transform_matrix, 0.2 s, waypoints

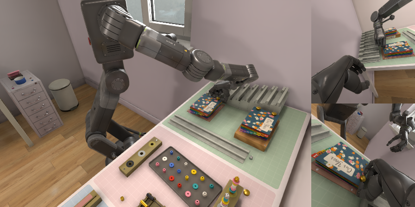R 486 -228 37, -3 5 -100, -50 86 6, 15, tips 17 25 107, 17 68 108, 6 44 74, -10 40 66, -21 39 59. L 433 55 112, -6 -37 -93, -80 58 -18, 31, tips 15 -24 124, 21 -70 125, 4 -69 125, -12 -70 122, -28 -72 109. Base. Camera -50 -902 644, 20 77 -60, 95 -30 -7
right matrix: -0.866 -0.499 -0.026 0.486 -0.500 0.865 0.050 -0.228 -0.002 0.056 -0.998 0.037; gripper: 0.015; thumb: 0.017 0.025 0.107; index: 0.017 0.068 0.108; middle: 0.006 0.044 0.074; ring: -0.010 0.040 0.066; little: -0.021 0.039 0.059
left matrix: -0.600 -0.797 -0.065 0.433 -0.727 0.577 -0.372 0.055 0.334 -0.176 -0.926 0.112; gripper: 0.031; thumb: 0.015 -0.024 0.124; index: 0.021 -0.070 0.125; middle: 0.004 -0.069 0.125; ring: -0.012 -0.070 0.122; little: -0.028 -0.072 0.109
base: 0.000 0.000 0.000

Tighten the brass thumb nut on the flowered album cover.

right matrix: -0.866 -0.499 -0.027 0.486 -0.500 0.865 0.049 -0.228 -0.001 0.055 -0.998 0.037; gripper: 0.012; thumb: 0.017 0.028 0.107; index: 0.017 0.065 0.108; little: -0.022 0.039 0.059
left matrix: -0.600 -0.797 -0.065 0.433 -0.726 0.577 -0.373 0.055 0.335 -0.177 -0.925 0.112; middle: 0.004 -0.070 0.125
